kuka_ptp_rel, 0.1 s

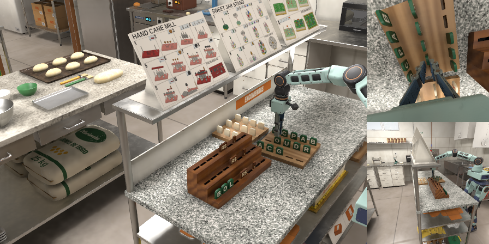R joints 50 70 52 59 -52 71 -8, 610 -301 89, 1 0 -100, -5 100 0, 15. Torso joints 435. Base. Camera -120 1228 1046, 58 -66 -48, -76 -65 -4

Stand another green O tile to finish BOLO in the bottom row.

PTP_REL {A1 -0.04, A2 0.35, A3 -0.28, A4 0.10, A5 -0.09, A6 -0.50, A7 0.05}
GRIP(24.8)
